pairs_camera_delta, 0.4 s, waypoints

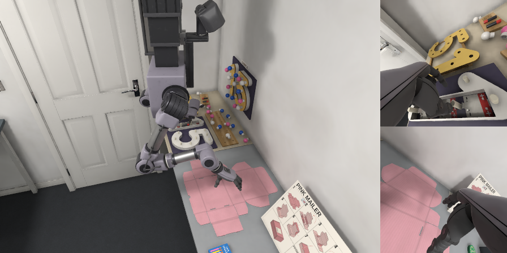R 193 304 1392, 2 84 54, 100 -5 4, 96, tips 15 -12 123, 26 105 124, 5 106 125, -16 106 122, -40 102 103. L -18 -51 2004, 2 78 62, 58 49 -64, 25, tips 13 -18 125, 23 -72 126, 5 -44 69, -11 -41 61, -27 -38 56. Base. Camera 2082, -2 -78 -63

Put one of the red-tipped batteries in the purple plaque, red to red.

R: position x=+0 y=+0 z=+0 thumb thumb_x=+0 thumb_y=+0 thumb_z=+0 | L: position x=+47 y=-75 z=+56 rotation rx=-2.0 ry=+6.9 rz=+6.9 grip=-11 thumb thumb_x=+3 thumb_y=-8 thumb_z=+0 index index_x=+0 index_y=+4 index_z=+0 middle middle_x=+0 middle_y=+1 middle_z=+5 ring ring_x=+0 ring_y=+1 ring_z=+5 little little_x=+0 little_y=+1 little_z=+3 | base forward=+0 left=+0 turn_left=+0.0
